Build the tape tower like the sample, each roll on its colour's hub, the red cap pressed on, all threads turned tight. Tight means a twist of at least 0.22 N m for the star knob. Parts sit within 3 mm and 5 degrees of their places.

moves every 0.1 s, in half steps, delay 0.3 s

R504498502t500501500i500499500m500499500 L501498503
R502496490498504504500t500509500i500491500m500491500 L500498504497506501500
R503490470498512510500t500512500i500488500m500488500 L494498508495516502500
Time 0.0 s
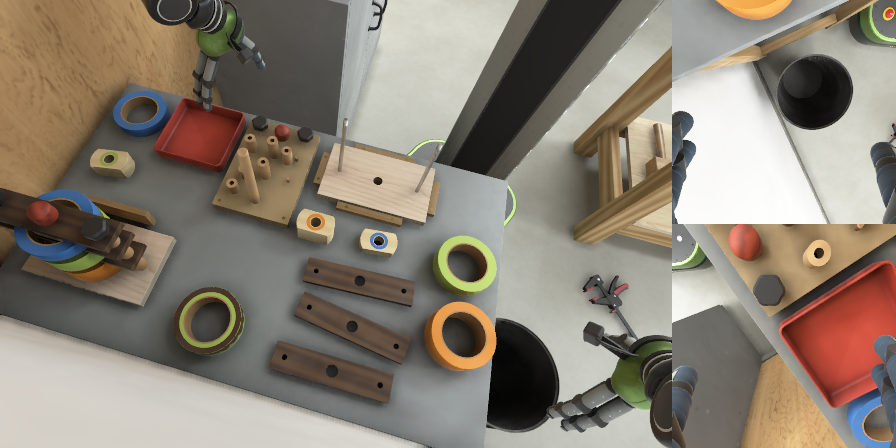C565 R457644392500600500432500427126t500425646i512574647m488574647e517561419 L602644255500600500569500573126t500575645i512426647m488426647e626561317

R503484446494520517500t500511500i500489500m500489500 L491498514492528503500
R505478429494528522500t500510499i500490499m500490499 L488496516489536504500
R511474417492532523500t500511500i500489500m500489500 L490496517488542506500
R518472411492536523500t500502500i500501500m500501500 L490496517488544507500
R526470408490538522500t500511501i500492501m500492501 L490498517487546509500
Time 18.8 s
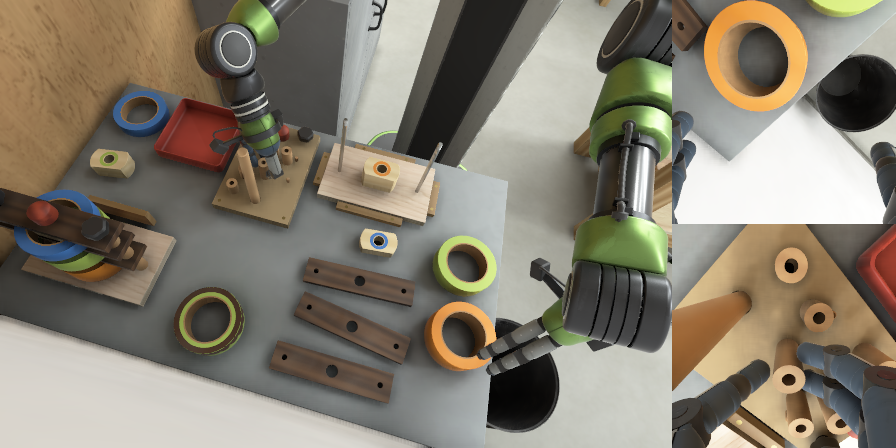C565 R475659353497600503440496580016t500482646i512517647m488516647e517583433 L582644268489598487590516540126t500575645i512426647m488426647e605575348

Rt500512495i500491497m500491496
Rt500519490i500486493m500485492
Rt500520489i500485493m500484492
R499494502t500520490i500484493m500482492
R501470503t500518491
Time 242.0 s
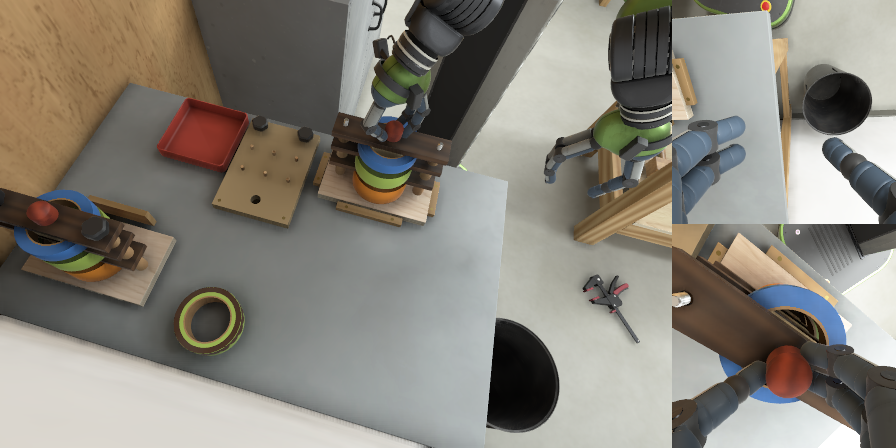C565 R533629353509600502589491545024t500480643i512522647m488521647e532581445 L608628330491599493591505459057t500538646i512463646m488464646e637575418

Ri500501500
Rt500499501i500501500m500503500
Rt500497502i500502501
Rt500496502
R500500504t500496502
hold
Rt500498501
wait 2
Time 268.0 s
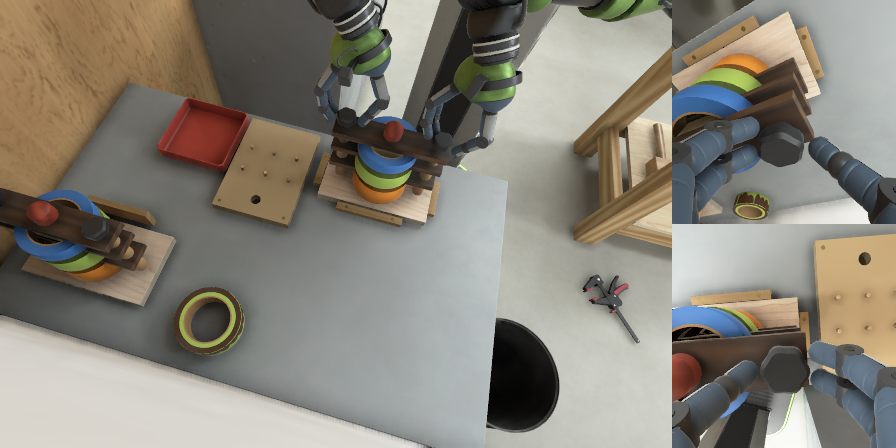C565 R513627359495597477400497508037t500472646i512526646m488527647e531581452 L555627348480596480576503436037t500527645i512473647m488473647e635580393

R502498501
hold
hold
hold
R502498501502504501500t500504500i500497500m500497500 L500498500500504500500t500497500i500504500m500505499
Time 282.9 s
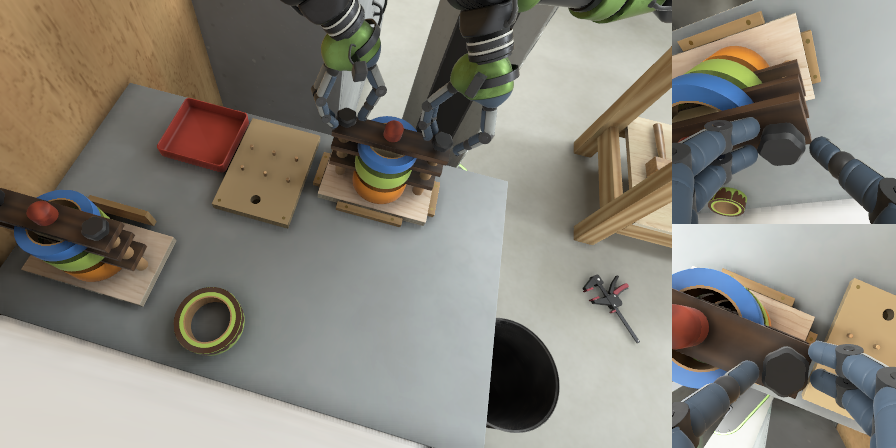C565 R514627359503596472402497478037t500473645i512527647m488527647e530581449 L555627349481596480580503439037t500528645i512474646m488473647e635580392

R501500503500506500500i500495500 L499500497500506500500t500496500i500504500
R503500504500510500500t500504500m500496500 L500500500500510500500t500496500i500504500m500504500
R504498502499516502500t500505499i500495499m500496499 L504500502500514500500t500494498i500504499m500505498
R504498502499548502500t500513496i500489497m500490497 L504500500500546500500t500486495i500511497m500512496
R504498500499584502500t500518493i500484495m500485495 L504500497500584500500i500509497m500511496
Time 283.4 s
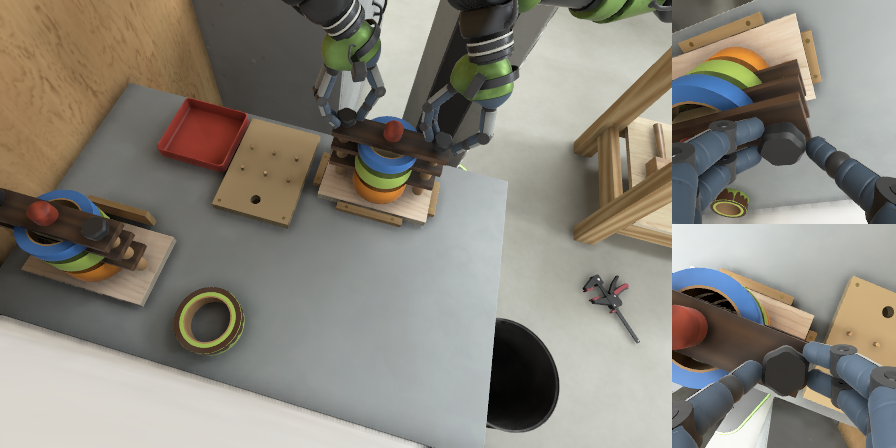C565 R513627360503596473402497481029t500476645i512522647m488523647e530581450 L555627348481596481578503437030t500524645i512477646m488477647e635580392

R507498499500616500500t500516494i500487495m500488496 L504498497500616500500t500489496m500510497
R505498498498630499500t500515495i500488496m500489497 L504498497499630502500t500488496i500510497m500511497
R505496498498630499500t500513496i500490497m500491498 L501498498499632502500t500485495i500512496m500513496
R504496497496626500500t500511497m500492498 L501498498499628502500t500483494i500512496m500514496
R504496497496622500500i500491497 L500498500499624502500
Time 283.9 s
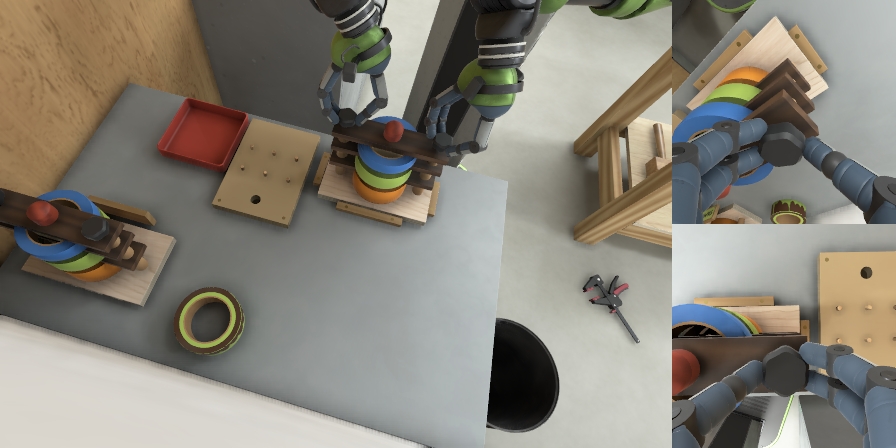C565 R514627359486596477408496538024t500478644i512520646m488520646e534581460 L555627348474596495532504405025t500522644i512480646m488479646e645578397

R502498496496620500500t500510497m500492498 L500498500498620504500t500484494i500511496m500512496
R503496495496602500500t500509497i500492497m500493498 L498498499498602504500
R502496496496566500500t500507498i500494498m500495499 L498498499498566504500t500485495i500509497m500511497
Rt500506499i500495499m500496499
Rt500507498i500493498m500494498 L502498501499510502500
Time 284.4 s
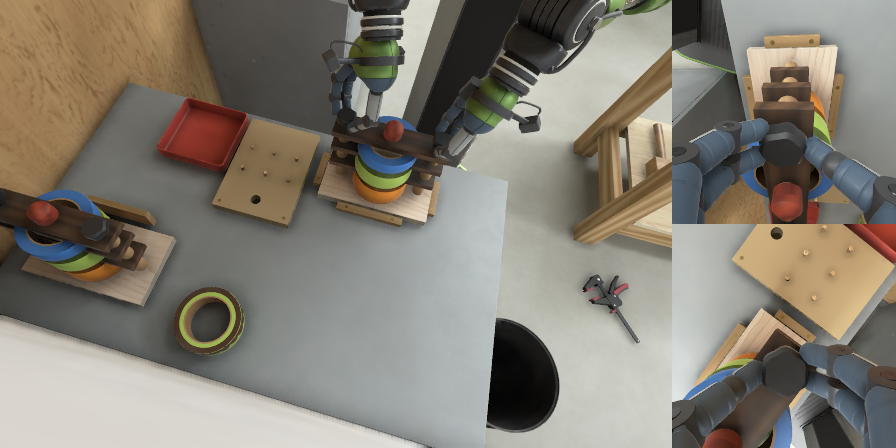C565 R513627359473596495470496595025t500478645i512520646m488521646e533580464 L554627348479596518448504415025t500522644i512481646m488480646e644577406

Rt500508498i500491498m500492498
hold
Rt500506498i500493498m500494498 Lt500489497i500507498m500508497
R502498501500496500500t500502499i500498499m500498499 L503498504500496500500t500496499i500503499m500503499
R502498501500490500500t500499500i500501500m500501500 L503498504500490500500t500501500i500499500m500499500
R501498503500460500500t500498500i500502500m500502500 L505498504500460500500t500502500i500498500m500498500
R502498505502428501500t500497500i500503500m500503500 L505500504501428498500t500503500i500497500m500497500
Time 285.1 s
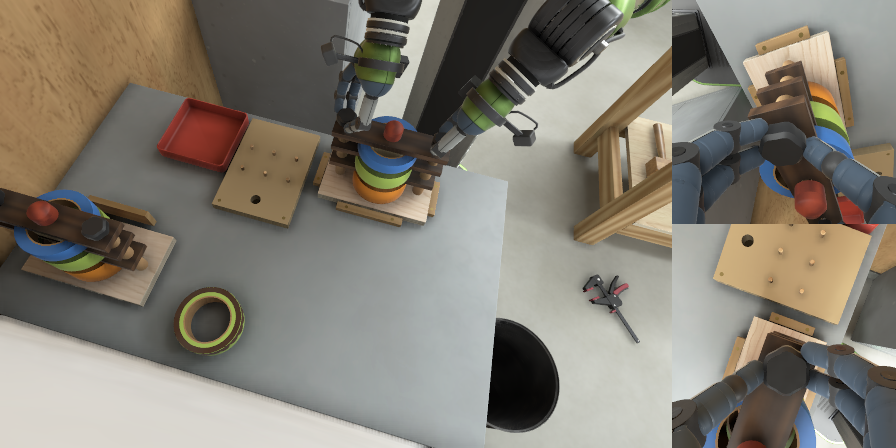C565 R514627359472596498483497598026t500478645i512521647m488521646e532580463 L554627348480596520437503423025t500522644i512480646m488479646e642577406

R501500507500398500500t500496500i500503500m500503500 L506500507501400498500i500497500
R501500507500384500500i500504500m500503500 L504498506498386499500m500498500
R497500505498376499500 L502498505497376501500
R496498503498370499500t500498500 L499496502496370503500
R496498503498366499500 L497498501497366501500t500499499
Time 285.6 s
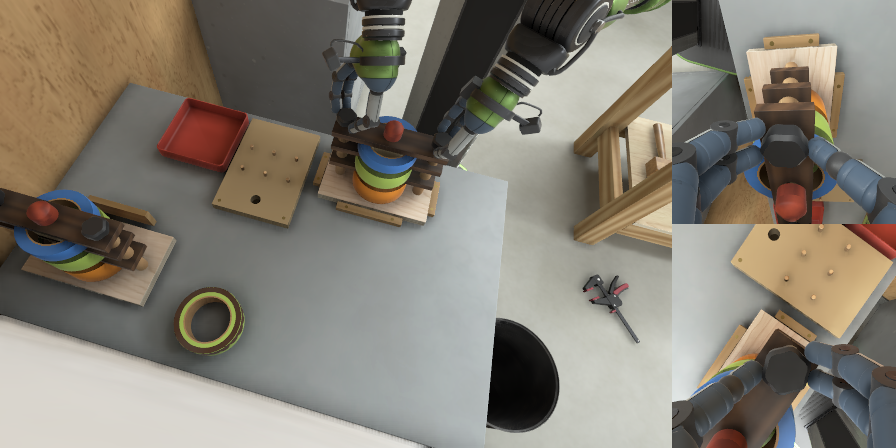C565 R514627359475596488444496583033t500475645i512525647m488525647e534580465 L555627348476596512473505404033t500526645i512477646m488476646e647576404

R497498501500362500500 L496498503497364501500i500499500m500498500
R496498503501378498500i500500499 L498498504498378499500t500500501i500498500
R497498501501418498500 L498496504499418497500t500501501
Lm500499500
R503498504 L501498503t500501501i500499501
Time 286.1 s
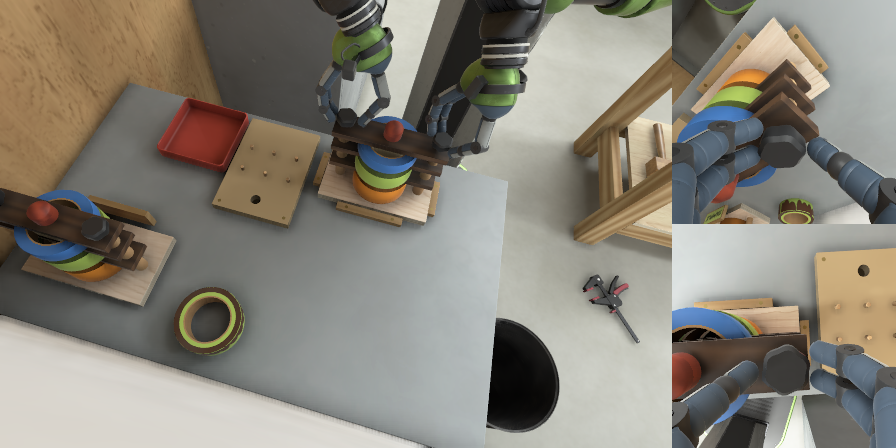C565 R514627359495596472400496504038t500472645i512527647m488527647e532581453 L555627348476596486561504421033t500526644i512476646m488475647e639579394

Li500499501
hold
Lt500501500
hold
L498500499
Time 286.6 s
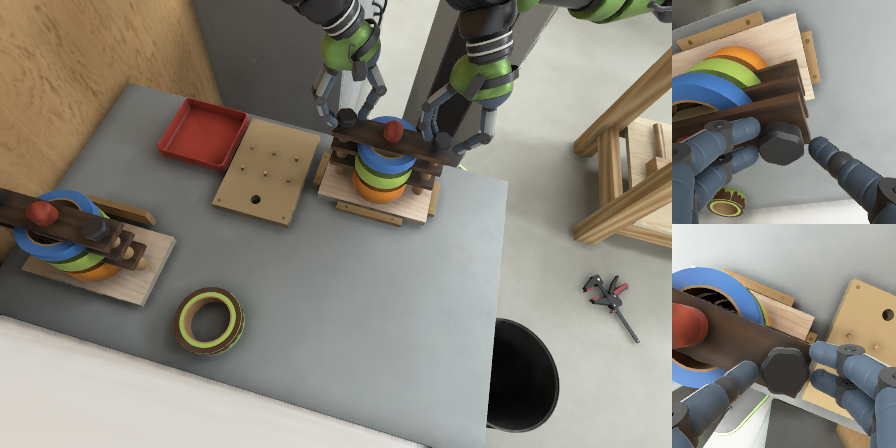C565 R513627360503596472402497478037t500472645i512527646m488527647e530581450 L555627348481596480580503440037t500527646i512474647m488474647e635580392

L498500499
hold
hold
R504498502500504500500t500501500i500498500m500497500 L501500503499504502500t500497500i500503500m500502500
R502498501500506500500t500504500i500496500m500495500 L503500504499506502500t500495500i500506500m500505500
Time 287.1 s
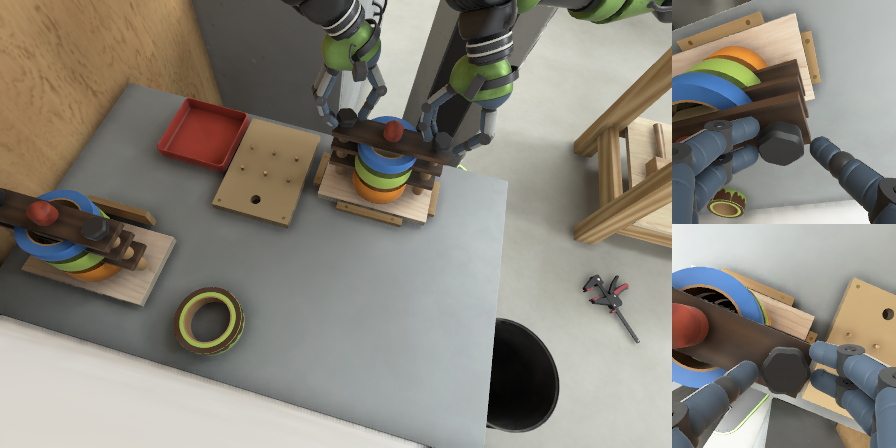C565 R513627359503596472402497478037t500472645i512527646m488527647e530581450 L555627348481596480580503439037t500528646i512473647m488474647e634580392

R502500501500510500500 L503500504499510502500t500495500
R502500501500518500500t500504500i500496500m500496500 L504498502500518500500t500497499i500503499m500502499
R504500502500550500500t500499500i500501500m500499500 L503500499500550500500t500489496i500509497m500508497
R504498500500588500500t500506498i500496499m500494498 L504500497500588500500t500490497i500508498m500507498
R506498501500618500500t500513495i500490497m500489496 L504498497500618500500t500492498i500507498
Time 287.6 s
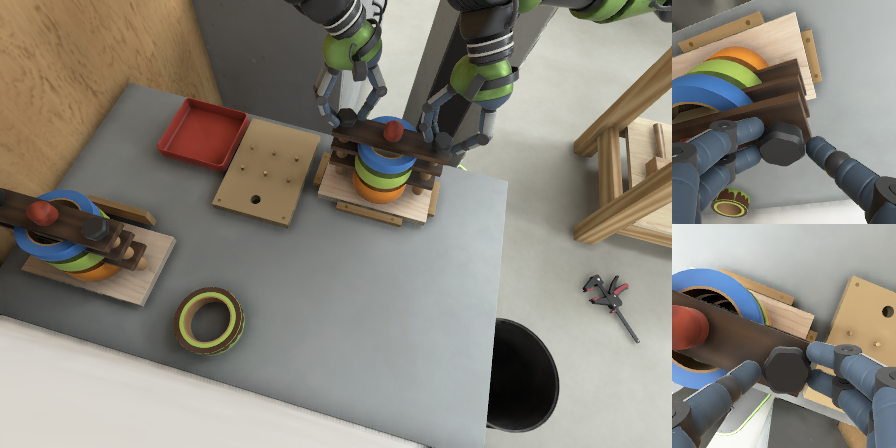C565 R513627359502596472402497482031t500475645i512524646m488523647e531581450 L555627348480596481577503436029t500524646i512478647m488477647e636580393

R507498499499630502500t500515495i500488497m500488496 L504498497499630502500t500490497i500510497m500508498
R505498498499630502500t500511497i500493498m500491498 L502498496497628501500t500488496i500511497m500510498
R504496497497626501500t500513496i500491497m500490497 L501498498497626501500t500486495i500511496m500511497
R502496496496622500500t500514496i500489497m500488497 L499498497497622501500t500485495i500512496m500511497
R502496496496618500500t500516494i500488496m500488496 L499498497499618502500t500486495i500511497m500510497
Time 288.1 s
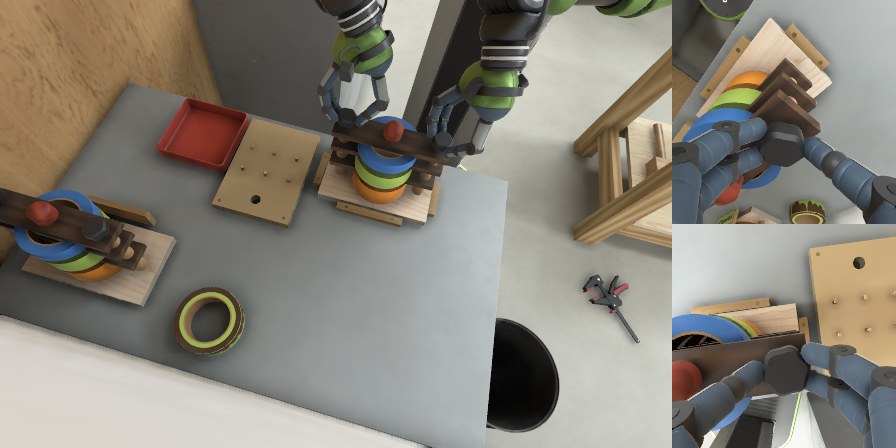C565 R514628359484596479412496548025t500478644i512521646m488520646e535580462 L554627348473596499520504402026t500522645i512479646m488479646e646577400

R502496496496598500500t500517494i500487496m500487496 L499498497498596504500t500487496i500510497m500509497
R502496496497562501500t500518493i500487496m500486495 L498498499498560504500t500488496i500509497m500508497
R501496498497528501500t500517494m500487496 L500498500498528504500
Rt500516495i500488497 Lt500489497m500508498
Rt500514495m500488496 Li500509498
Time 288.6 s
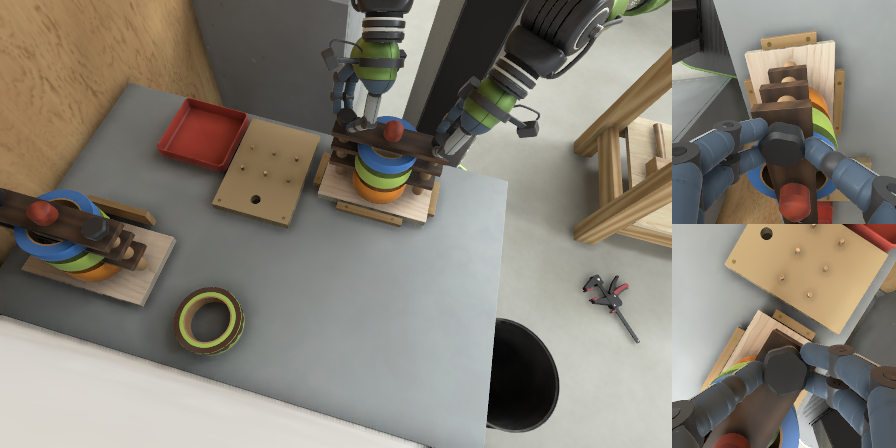C565 R514627359473596497475496597024t500479644i512520646m488519646e532580463 L554627348480596518443504418025t500522645i512480646m488479646e643577406

Ri500489496m500488496
Rt500509497i500492497m500491497 Lt500492497i500507498m500506498
R502498501500496500500t500503499i500497499m500497499 L502498501500496500500t500497499i500502499m500502499
R502498501500488500500t500499500i500501500m500501500 L502498501500488500500t500501500i500499500m500499500
R501498503500456500500t500498500i500502500m500502500 L503498504501458498500t500502500i500498500m500498500
R502498505500424500500t500497500i500503500m500503500 L505500504501426498500t500503500i500497500m500497500
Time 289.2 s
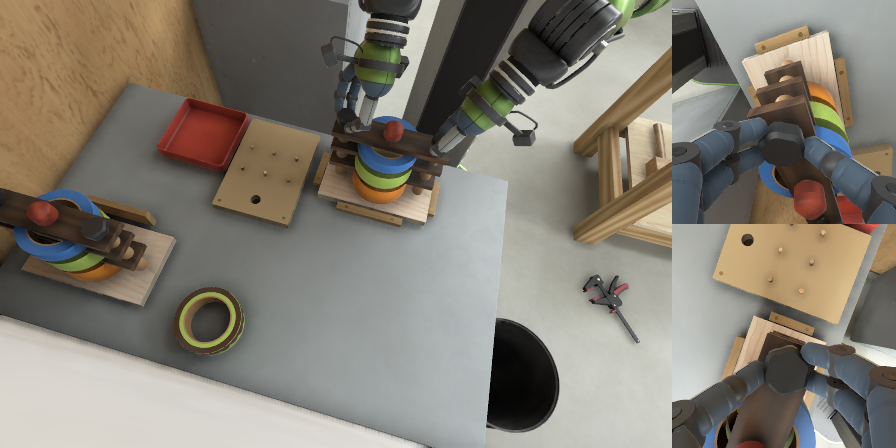C565 R514627359472596498482497598025t500479644i512521646m488520646e532580463 L554627348480596519437503422026t500522645i512479647m488479646e642577406

R501498507500396500500t500497500m500503500 L506500507500398500500t500503500i500497500m500497500
R501498507500384500500i500502500 L504500506499384502500
R497498505498376499500m500503500 L502498505497376501500
R498498504498370499500t500499500 L499496502497370501500t500501500
R497498501499366497500t500498501i500501500m500502500 L499496502497366501500
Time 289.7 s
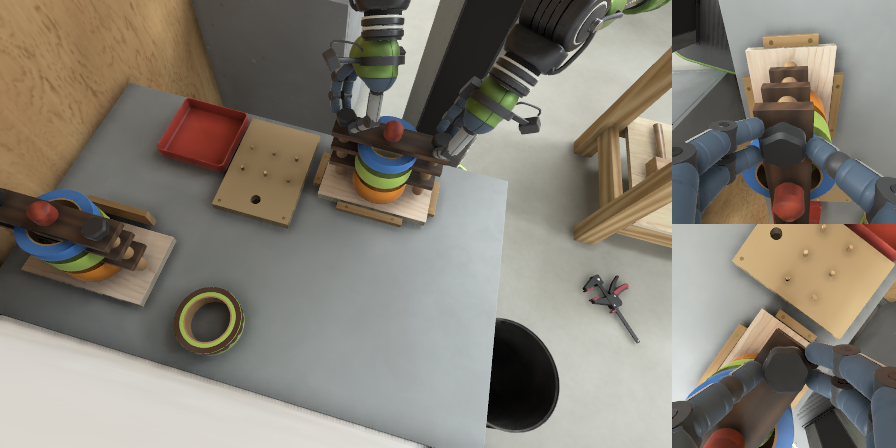C565 R514627359475596488443496582032t500475644i512525646m488524646e534580465 L555628348475596511475504403033t500526645i512476647m488475646e647576403

R496498500501362498500i500501500 L496498503498362499500t500499500i500499500
R495498502501382498500 L498498504498382499500t500501500i500498500m500499500
R496498503501422498500 L498498504501424498500
L501498503501464498500
hold
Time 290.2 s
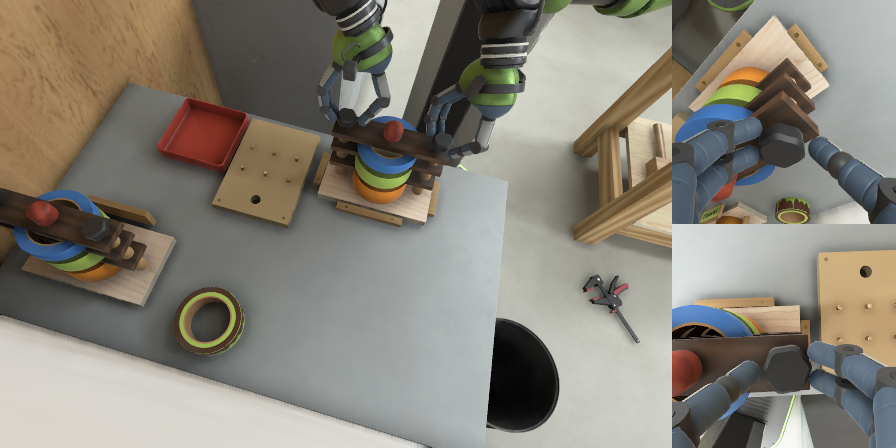C565 R514627359496596472400496502036t500473645i512526646m488526647e532581452 L555627348476596485563503422035t500527645i512475647m488474646e638579393

hold
hold
R502500501
hold
R500500500500502500500t500505500i500496500m500495500 L499500502500502500500t500496500i500505500m500505500
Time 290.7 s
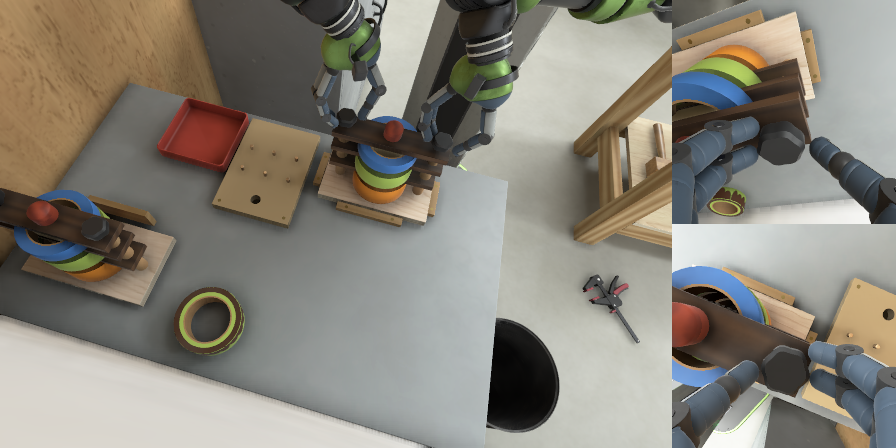C565 R513627360503596473403497478037t500472645i512526646m488526647e530581449 L555627348481596480580503440037t500528645i512473647m488474646e635580392

R502500501500506500500 L501500503500506500500
R502500501499510502500t500505500i500496500 L501498503499508502500i500505500
R503500504499512502500i500499500m500498500 L501498503499510502500t500501500i500501500m500501500
R502500501499530502500t500508497i500495498m500494498 L502498501500530500500t500495499i500504499m500504499
R503500499500566500500t500514495i500491497m500490497 L503500499500566500500t500488496i500509497m500509497
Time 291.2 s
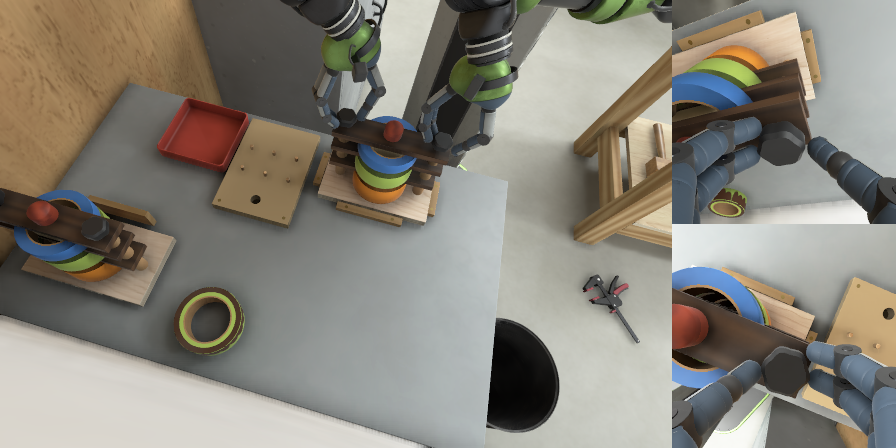C565 R513627359503596473402497479030t500476646i512523646m488523647e530581450 L555627348481596480579503438031t500525645i512477647m488477647e635580392

R504500497500602500500t500512495m500491497 L504500497500602500500t500484495i500512496m500512496
R505498498498626499500t500513495i500492498m500491497 L504500497500624500500t500485495i500513496m500513496
R505498498497632501500i500492498 L502498496499630502500t500483494i500515495m500515495
R504498497497630501500t500514495i500491497m500490496 L501498498499628502500
R502498496497626501500i500489497m500489496 L499498497499624502500t500484494i500513496m500513496
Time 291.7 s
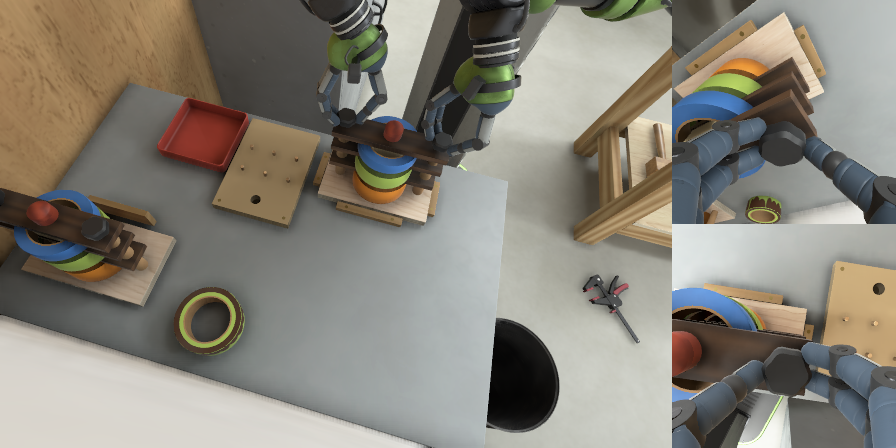C565 R514628359491596475402496520025t500479644i512521645m488521646e534581458 L554628348474596490548504413025t500522644i512479646m488479646e644578396

R501498498496622500500t500515495i500488497m500488497 L499498497497620501500i500512496m500512496
R502498496495616502500t500516494m500487496 L497498496496614503500t500485495
R502496496495584502500 L498498499496582505500t500486495i500511496
R501496498497548501500t500515495i500489497m500488497 L498496499498546504500i500511497m500511497
hold
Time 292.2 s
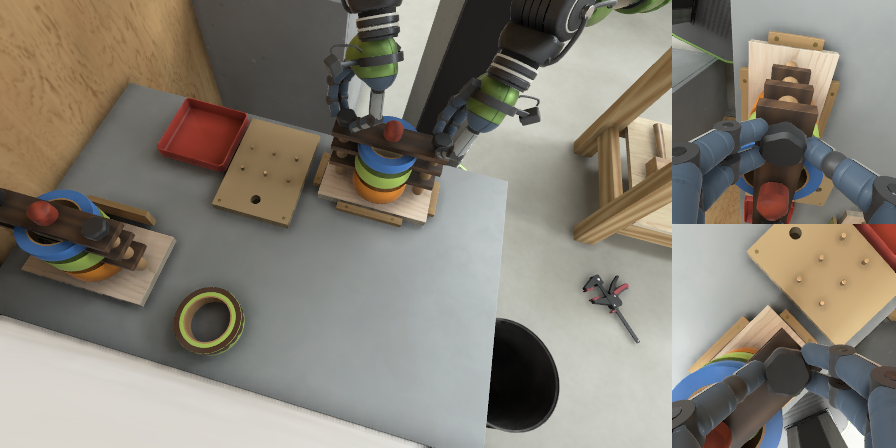C565 R513628359474596492456496590024t500479644i512520646m488521646e533580464 L554628348477596515462505408025t500522644i512480646m488480646e644577405

Rt500513496i500490497m500489497
R502498501t500512496
Rt500511497i500491497m500490497 Lt500487496
Rt500510497i500492497m500491497 Lt500488496
Li500511497m500511497
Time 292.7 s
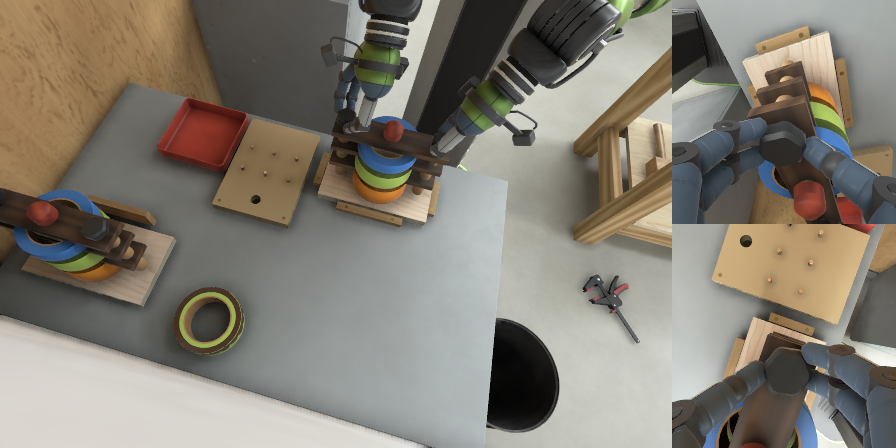C565 R513627358472596499484497599025t500479644i512521646m488521646e532580462 L554627348480596520437503422025t500522644i512479646m488479646e642577406

Rt500509497m500492497 L503496504m500510497
Ri500493498
Lt500489497i500510497
hold
Rt500510497i500491497m500490497 Lt500489497i500509497m500509497
Li500508497m500508497
Lt500490497
Rt500506499i500495499m500494499 Lt500494499i500504499m500504499
R502498501500496500500t500501500i500499500m500499500 L502496501500496500500t500499500i500501500m500501500
R501498503500476500500t500499500i500501500m500501500 L503498504500478500500t500501500i500499500m500499500
R502498505500442500500t500497500i500503500m500503500 L505498504500444500500t500502500i500497500m500497500
R501500507500412500500t500496500i500503500m500503500 L504500506500412500500t500504500i500496500m500496500
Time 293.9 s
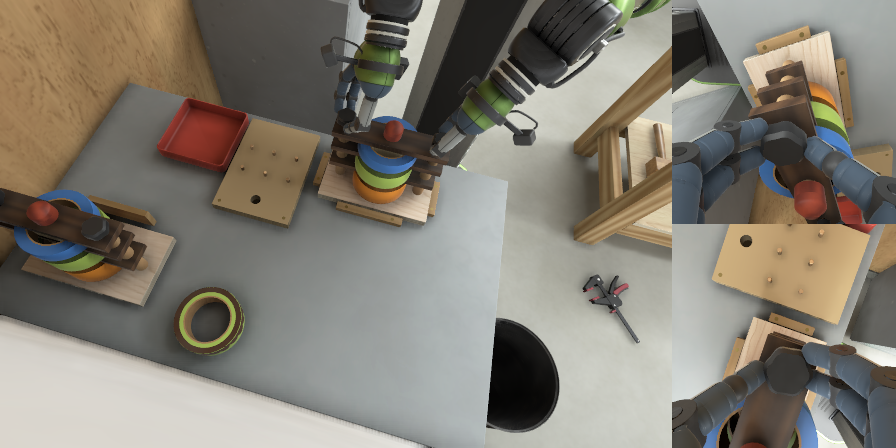C565 R513627358472596499484497599026t500479645i512522646m488522646e532580462 L554627348480596520438503422026t500523645i512480646m488479646e642577406

R501500507500390500500 L504500506500392500500
R499498506498380499500 L503498504500382500500t500502499m500498500
R498498504498372499500t500498500m500501500 L501496503497374501500
R497498501499366497500i500501500m500501500 L499496502497368501500
R497498501499362497500 L498498504497364501500t500499500i500498500m500498500
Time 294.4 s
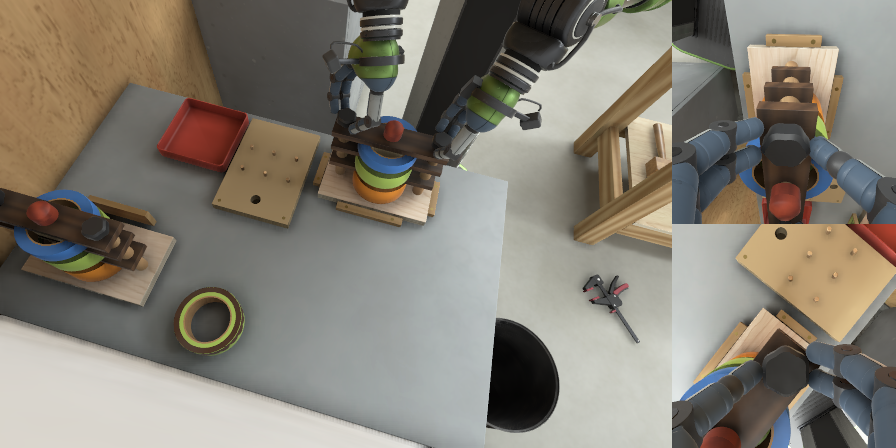C565 R514628359476596487438495579033t500475645i512525646m488525646e534580464 L555627349474596509482504402035t500528645i512476647m488475647e648576403

R496498500499364497500t500499500m500501500 L498498504498366499500t500500501
R496498503501396498500 L498498504501398498500
R498498504501440498500 L500498504501442498500
hold
Rt500499500
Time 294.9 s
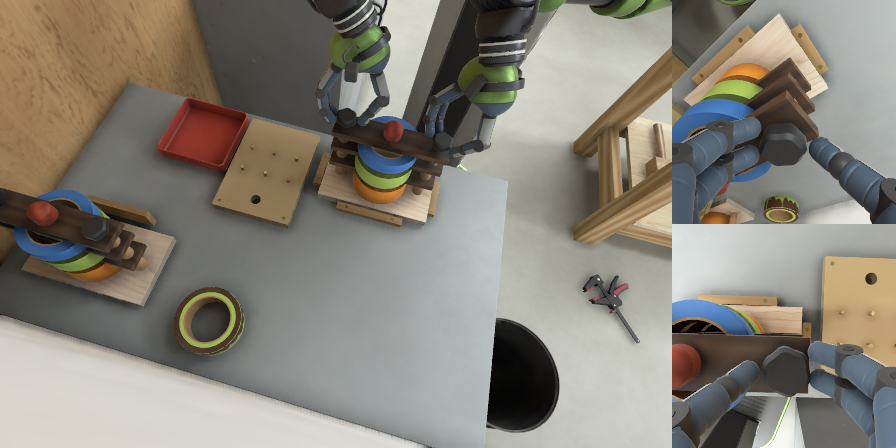C565 R513628359498596472400497495036t500473645i512526646m488526647e531581451 L555627348477596483568504427036t500528645i512474647m488474647e637580393

L503498504500498500500
hold
L500500500
hold
hold
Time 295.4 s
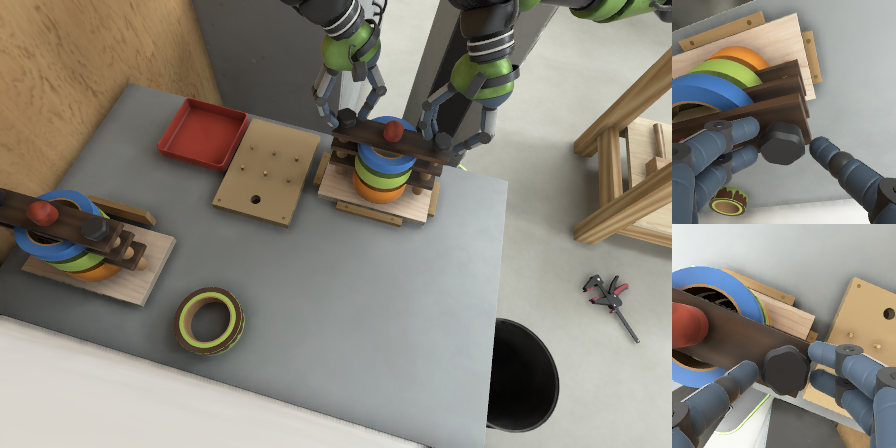C565 R514627360503596472402497478037t500472645i512526646m488527647e530581449 L555627349481596480579503439037t500528645i512473647m488473647e635580392

R502498501
R503496504 L503500504
hold
R503498504
hold
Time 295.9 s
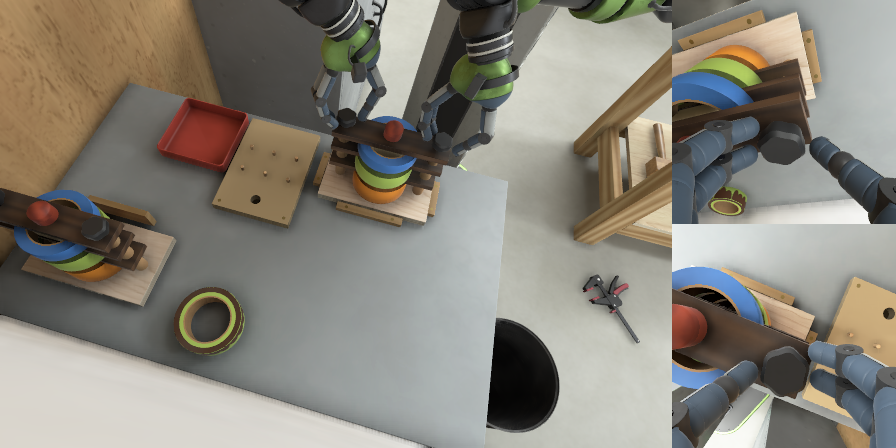C565 R513627359503596473402497479037t500472645i512526646m488527647e530581449 L555627348481596480580503440037t500528645i512473647m488473647e635580392

hold
R502500501499502502500t500504500i500495500m500495500 L500500500500504500500t500495500i500505500m500505500
R502500501499506502500 L502500501501508498500
R502500501499510502500t500504500m500495500 L502500501501510498500t500495500i500505500m500505500
R502498501500518500500t500501500i500500501m500499500 L502500501500518500500t500496499i500503499m500503499
R504498502500550500500t500506499i500495499m500496499 L503500499500550500500t500491497i500507498m500507498
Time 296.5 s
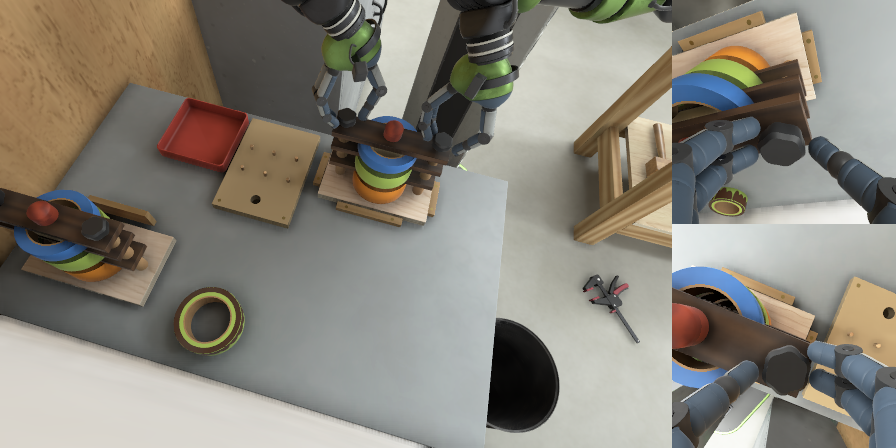C565 R513627360502596472402497480032t500474645i512523647m488524647e530581450 L555627348481596480579503438031t500525645i512476647m488476647e635580392

R504498500500588500500t500513496i500489497m500490497 L504500497500588500500t500493497i500506498m500506498
R507500499500618500500t500520492i500483494m500484494 L502498496500616500500t500492497m500506498
R507498499497632501500t500517493i500487495m500486495 L502498496499628502500t500492497i500507498m500507498
R505498498497632501500t500514495i500488496m500487496 L500498496499628502500t500489496i500509497m500509497
R504496497497628501500t500512497i500489497m500488497 L499498497499626502500t500485494i500512496m500512496
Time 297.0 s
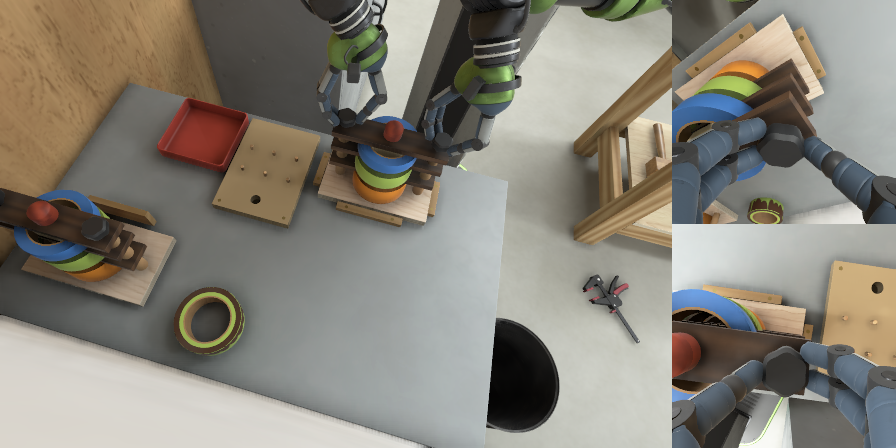C565 R513628359491596475402496521024t500478644i512520646m488521646e533581457 L555628348475596491547504412026t500522645i512479646m488478646e643578396

R504496497496624500500t500511497i500490497m500489497 L498498499499620502500t500484494m500513496
R504496497496620500500 L498498499498618504500t500483494i500512496m500513496
R502496496496598500500t500511496i500491497m500490497 L496496498498596504500m500513496
R502496496496562500500t500509497i500492498m500491498 L498496499497560505500
Ri500493498m500492498
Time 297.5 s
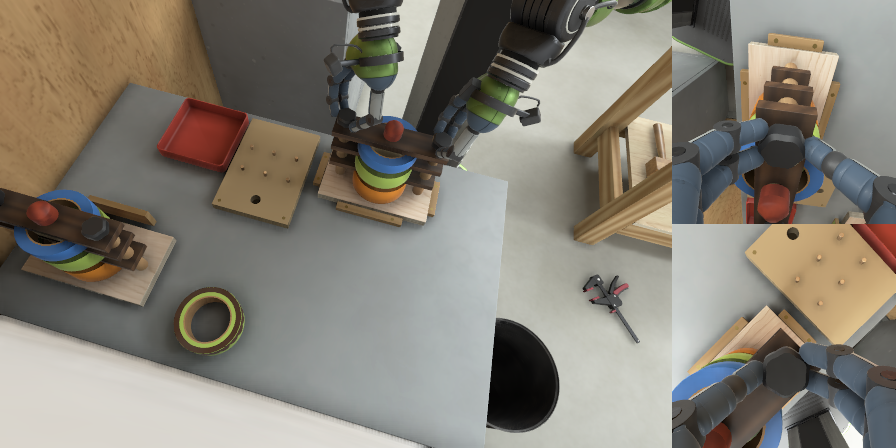C565 R513628359473596493457495590024t500478645i512520646m488520646e533580464 L554628348477596515460505408025t500522644i512480646m488479646e645577405

Rt500508498 L499496502499508502500t500489497i500508498m500509498
Rt500507498i500493498 Li500507498m500508498
Rm500492498 Lt500488496i500508498m500510497
Rt500505499i500495499m500494499 L501498503t500490497i500507498m500508498
R502498501499496502500t500502500i500498500m500498500 L501498503502496501500t500497499i500503499m500503499
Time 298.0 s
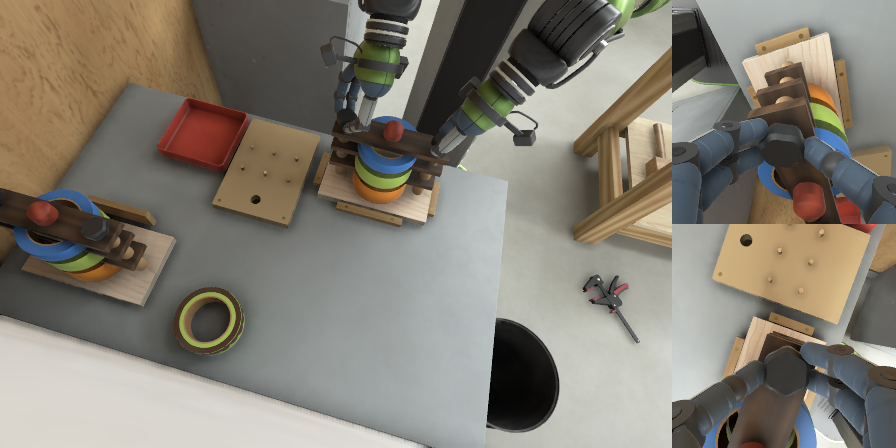C565 R513627359472596498483497599025t500478645i512520647m488521647e532580463 L554628347480596519438503422026t500522644i512479646m488478646e642577406

R504498502500488500500t500499500i500501500m500501500 L501498503502488501500t500501500i500499500m500499500
R503498504500456500500t500498500i500502500m500502500 L502498505500458500500t500502500i500498500m500498500
R502500505502424501500t500496500i500503500m500503500 L504500506500424500500t500503500i500497500m500497500
R499500506502394501500t500496500i500503500m500504500 L506500507500398500500
R499498506500380500500 L506500507498382499500t500502500
R498498504498370499500i500503499 L502498505498374499500
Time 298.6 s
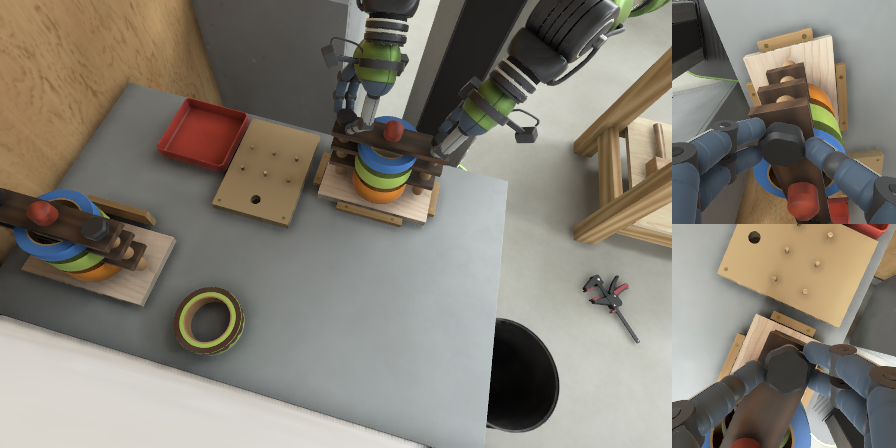C565 R514627359473596493464496593030t500476645i512523647m488523647e533580464 L554627348477596516454504411030t500524645i512477646m488476646e645577406

R499498502498366499500 L499496502497368501500
R497498501499362497500t500499500 L499496502497364501500
R495498502499362497500 L496496503497364501500
R496496503501384498500 L498498504498386499500i500498500m500499500
R498498504501426498500 L498498504499428497500t500501500
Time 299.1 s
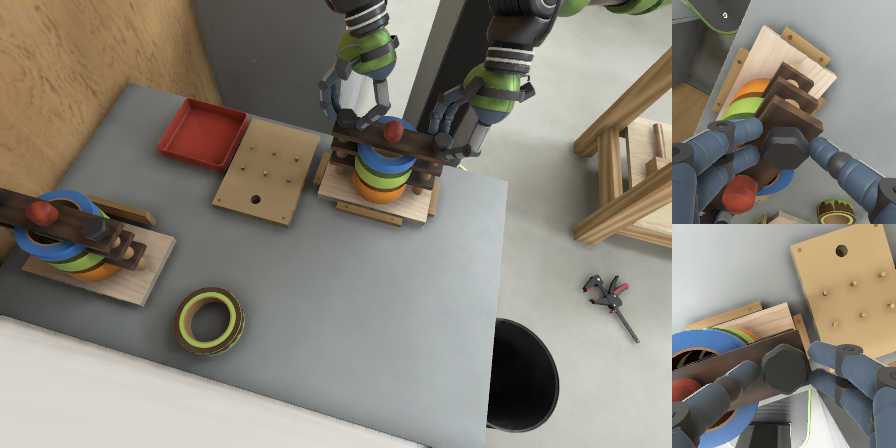C565 R514628359488596475405495529036t500473645i512527646m488527647e534581459 L555628348473596493539504408034t500527645i512476646m488475647e644578397

R501498503
Lm500499500
Li500499500
hold
Rt500503500i500496500m500495499 Lt500497500i500504500m500504500
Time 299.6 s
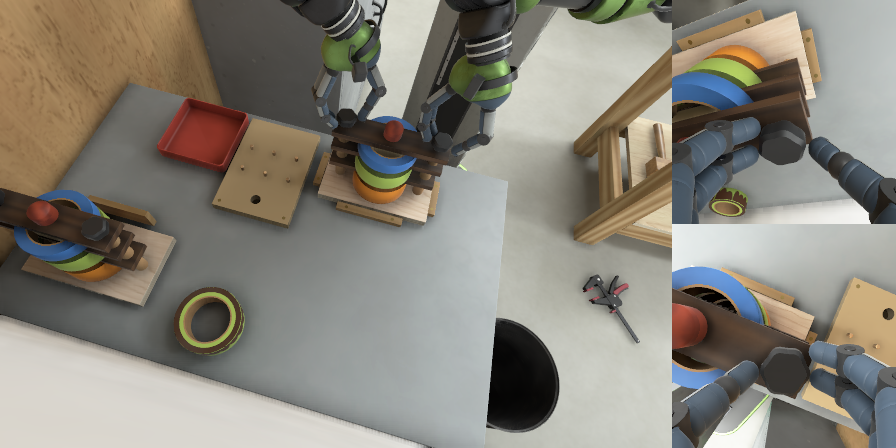C565 R513627359503596472403497478037t500472645i512527646m488527647e530581450 L555627348481596479580502439036t500527645i512474646m488474647e635580392

R500500500500504500500t500504500m500494499 L500500500502504501500m500505500
R500498500500508500500i500496500 L500500500502508501500t500496500
R502498501500512500500t500501500i500499500m500500501 L502500501501510503500t500496501i500503500m500504500
R504498502500518500500t500507498i500495499m500495499 L504500502499516502500t500498500
R504500502499552502500t500516494i500488496m500487496 L504500500499550502500t500490497i500508498m500509497
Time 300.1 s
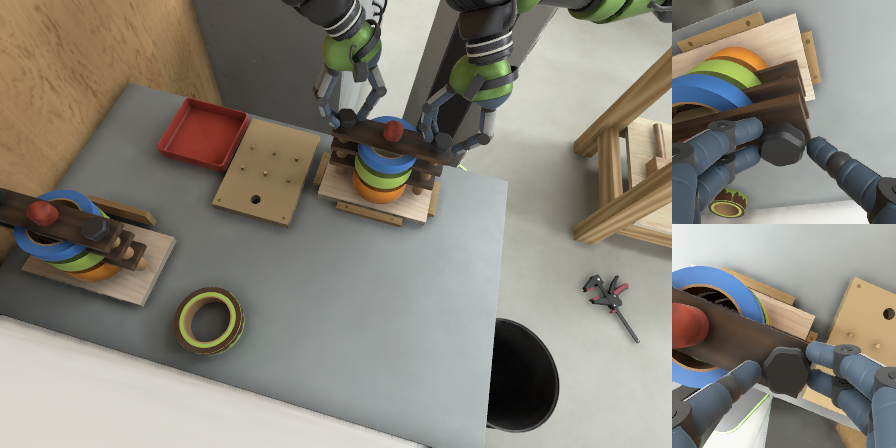C565 R513627359503596473402497479030t500476645i512524646m488522646e530581450 L555627348481596481578503438031t500525645i512477646m488477647e635580392

R504500500499590502500t500523490i500481494m500480493 L504500497500588500500t500482492i500515495m500515494
R504498500499620502500t500520492i500484495m500482494 L504500497500616500500t500483493i500514495m500514495
R505496498500632500500t500519493i500486496m500484495 L504498497499628502500t500484494i500514495m500514495
R505496498498634499500t500517494i500488496m500485495 L501498498497630501500t500485495i500513496m500514496
R504498497497632501500t500516494m500486495 L501498498497628501500
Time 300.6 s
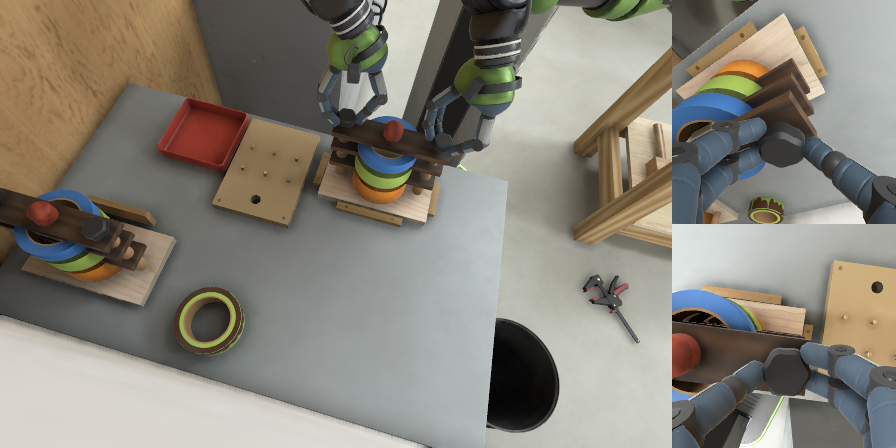C565 R514628359490596475403496522024t500479644i512520645m488520646e533581457 L555628348474596491547504412025t500521644i512479646m488479646e643578396

R504498497495626502500t500515495i500489496 L500498500497624501500i500512497
R502498496495622502500t500514496i500489497m500487496 L499498497498618504500t500485495i500511497m500512496
R502496496495596502500i500490497 L499496497497594505500
R502496496496558500500 L499496497497558505500t500487495i500509497m500510497
R503496499t500513496m500488496 Lt500488496i500508498m500509497
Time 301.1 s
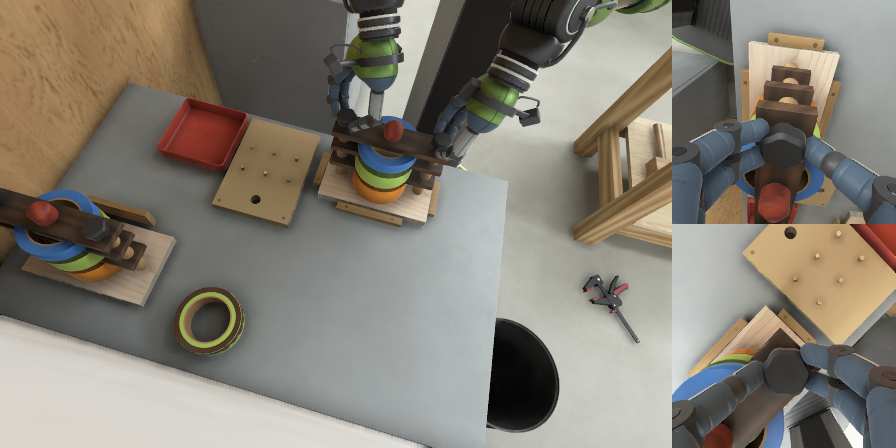C565 R513628359473596493459495591024t500479644i512520646m488520646e533580464 L554628348477596515460505409024t500522644i512481646m488480646e645577405

Rt500512496i500491497m500488496 L501498503
Rt500510497m500489497 Lt500489497i500508498
Ri500492498m500490497
Rt500509497i500493498 Lm500509498
Rm500491497 Lt500489497i500507498m500508498
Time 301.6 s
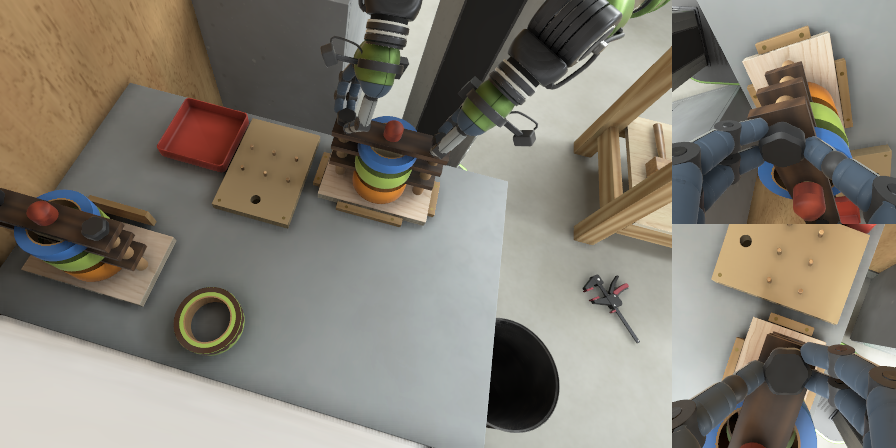C565 R513627359472596499484497599025t500479645i512521646m488521647e532580463 L554628348480596520438503421025t500522645i512480646m488480647e642577406

Rt500508498 Lt500490497
Ri500493498 L503498504
Lt500491497i500506498m500507498
Rt500507498
Rm500491497 Lt500492497i500505498m500506498
Rt500506498i500494498
Rm500492497 Lt500491497
Rt500504499i500496499m500494499 Lt500493498i500504499m500505498
R502498501500496500500t500501500i500499500m500498500 L503498504500496500500t500498500i500501500m500501500
R504498502500486500500t500499500i500501500m500501500 L503498504500484500500t500501500i500499500m500499500
R503498504500454500500t500498500i500502500m500502500 L505498504501454498500t500502500i500498500m500497500
R501500507500420500500t500496500i500503500m500503500 L505498504501422498500t500503500i500496500m500496500
R500500509500392500500m500503500 L506500507501396498500
R501500507500378500500i500502500 L504498506498382499500
R500498504498370499500 L500498504497374501500
